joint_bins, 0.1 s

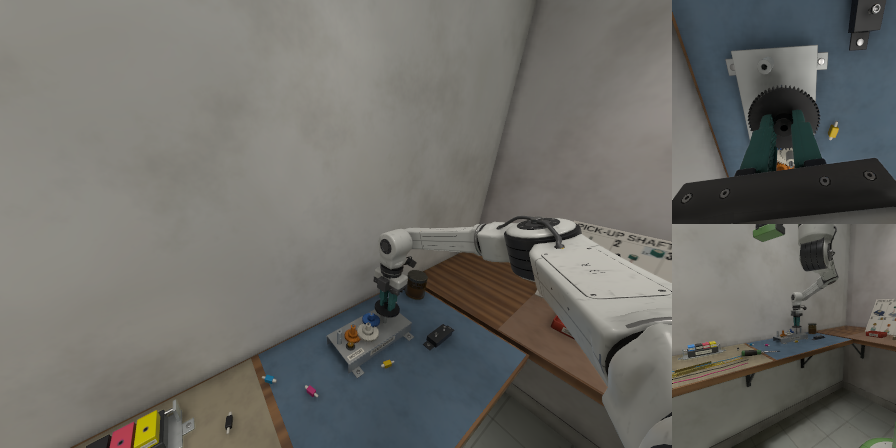R joints 87 88 -113 64 -81 68 82, 675 -472 1003, 0 0 -100, -96 28 0, 21. Torso joints 567. Base. Camera 493 117 1527, 51 -78 -37, -84 -55 0

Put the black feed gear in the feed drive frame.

127 127 128 127 128 128 128 1 128 128 128 128
